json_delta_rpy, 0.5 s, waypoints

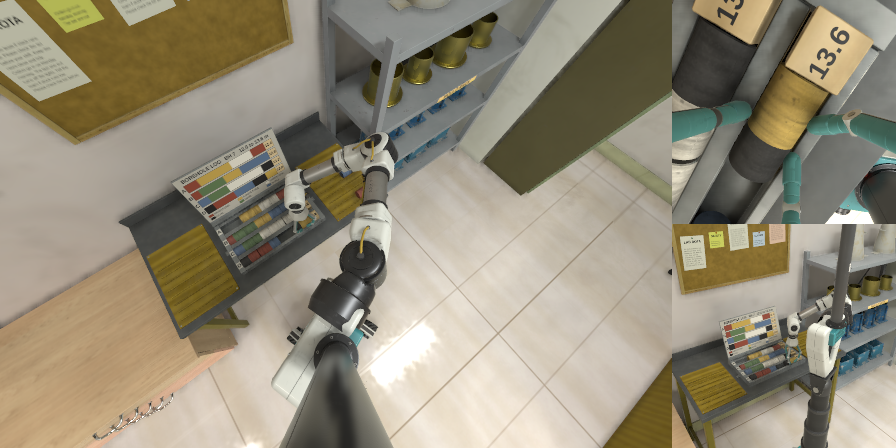R 391 -347 38, 3 -1 -100, -94 35 -3, 45, tips 0 -37 199, 18 18 197, -17 18 197. Base. Head -57 68. Camera 6 -59 1180, 20 -31 -93, -84 -55 0

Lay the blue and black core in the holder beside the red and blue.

{"arm": {"position": {"x": -0.7, "y": -0.6, "z": 39.2}, "grip": 0.44, "thumb": {"thumb_x": 0.0, "thumb_y": -8.4, "thumb_z": 1.0}, "index": {"index_x": 20.4, "index_y": 4.5, "index_z": 2.4}, "middle": {"middle_x": -20.6, "middle_y": 5.0, "middle_z": 2.2}}, "base": {"forward": -0.2, "left": 0.0, "turn_left": 0.0}}
